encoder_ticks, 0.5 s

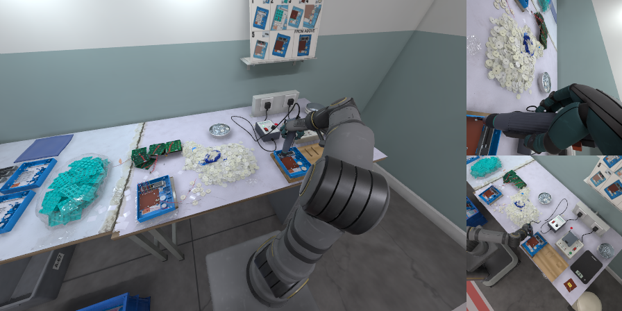R joints 75 5 28 97 44 66 -120, 428 -234 183, 36 -27 -89, 64 77 3, 31, tips 13 14 105, 21 58 105, 6 58 105. Torso joints 339. Base. Head -17 45. Camera 17 134 574, 68 -21 -71, -29 -96 0
2906,2100,2371,3151,2552,2797,679,31,13,14,105,21,58,105,6,58,105,339,0,0,2048,1853,2561

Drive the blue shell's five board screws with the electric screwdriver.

2906,2101,2370,3148,2551,2798,681,17,14,30,102,19,51,104,5,49,101,339,0,0,2048,1853,2561
